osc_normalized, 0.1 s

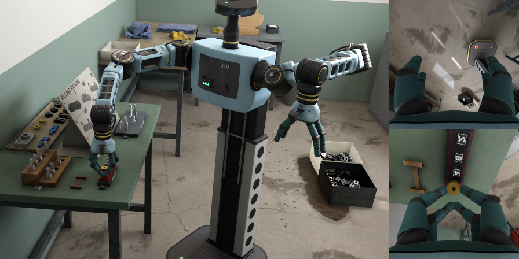R 577 -142 70, 0 0 -100, -72 69 0, 18, tips 18 -18 130, 19 17 130, -19 5 130, -19 -6 130. L 330 473 317, 0 0 -100, 0 -100 0, 112, tips 19 66 131, 19 -66 131, -19 -66 131, -19 66 131. Base. Camera 1428 949 867, -71 -57 -41, -64 76 5

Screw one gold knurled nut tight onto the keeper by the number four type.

[-0.002, -0.001, 0.001, 0.000, 0.000, 0.000, 0.58, 0.001, -0.016, 0.001, 0.000, 0.016, 0.001, 0.000, 0.016, 0.001, 0.000, -0.016, 0.001, -0.002, -0.001, 0.001, 0.000, 0.000, 0.000, -1.00, 0.000, 0.000, 0.000, 0.000, 0.000, 0.000, 0.000, 0.000, 0.000, 0.000, 0.000, 0.000, 0.000, 0.000, 0.000]
